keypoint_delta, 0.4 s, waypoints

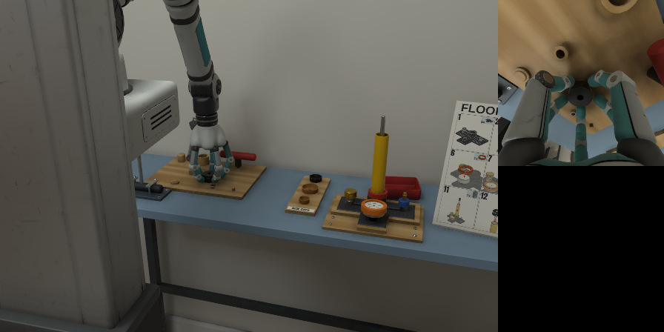R -122 567 1317, 0 100 0, 90 0 -43, 46, tips 0 -31 147, 30 -10 146, 19 25 147, -19 25 146, -30 -10 147. Base. Camera 1356, -1 38 92, 100 2 0

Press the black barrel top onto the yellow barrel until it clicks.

R500500500523500490477500510t500508500i492502500m495493500r504495500l508503500
